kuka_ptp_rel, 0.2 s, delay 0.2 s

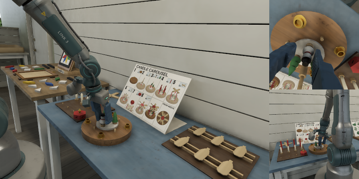R joints 26 2 139 15 26 -37, 384 -141 82, 26 0 -96, 5 100 1, 42. Torso joints 59. Base. Camera -133 -573 442, 84 44 -31, 48 -87 7

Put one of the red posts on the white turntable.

PTP_REL {A1 -0.58, A2 -3.79, A3 -5.16, A4 -2.22, A5 9.00, A6 3.31}
